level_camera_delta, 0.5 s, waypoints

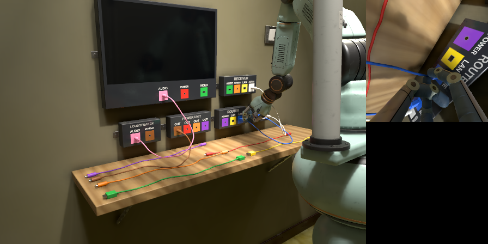R 302 279 1254, -37 75 56, -41 -67 62, 16, tips 0 28 102, 9 4 146, -9 5 146. Base. Camera 1171, 0 22 98, 100 1 0

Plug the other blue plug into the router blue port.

R500501499500500500503t500500500i504503500m496503500 B500500500
